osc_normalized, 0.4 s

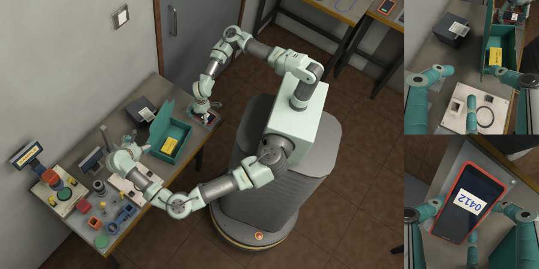R 429 -110 20, 0 -1 -100, 22 98 -1, 74, tips 0 -55 147, 34 23 146, -32 21 146. L 591 239 195, 8 -67 -74, -85 -43 29, 67, tips 0 42 147, 36 -21 147, -36 -21 147. Base. Camera 134 849 1647, 13 -46 -88, -93 -36 5

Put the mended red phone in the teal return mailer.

[0.022, 0.085, 0.217, -0.001, 0.002, 0.301, 0.17, 0.000, 0.000, 0.000, 0.007, -0.003, 0.000, -0.007, -0.003, 0.006, 0.000, 0.000, 0.000, 0.000, 0.000, 0.000, 0.05, 0.000, 0.000, 0.000, 0.000, 0.000, 0.000, 0.000, 0.000, 0.000, 0.000, 0.000, 0.000]
